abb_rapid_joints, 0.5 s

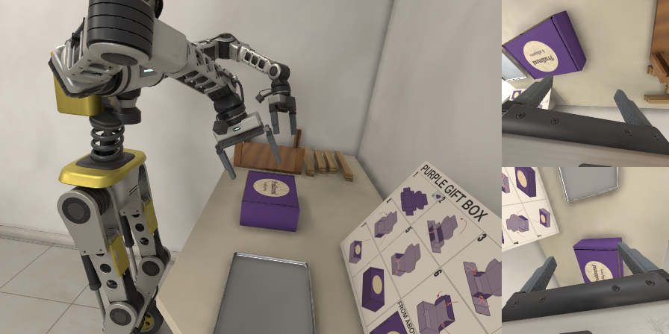R joints 117 45 -121 126 70 -64 -7, 446 -163 1042, 47 2 -88, -88 -3 -47, 110. L joints 116 49 -124 95 114 -53 5, 519 203 1051, 23 -34 -91, 54 83 -17, 110. Torso joints 473. Base. Camera 487 -885 1311, -7 93 -35, 99 11 10
T_ROB_R: MoveAbsJ [117.1,45.4,-120.8,125.6,70.0,-64.3,-7.0], vmax, fine, tool0;
T_ROB_R: g_MoveTo 109.7;
T_ROB_L: MoveAbsJ [116.0,48.8,-123.7,95.2,114.1,-52.5,4.7], vmax, fine, tool0;
T_ROB_L: g_MoveTo 109.9;
Set_torso [473.0];
Set_base [0.0,0.0,0.0];

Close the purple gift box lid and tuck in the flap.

Stop;
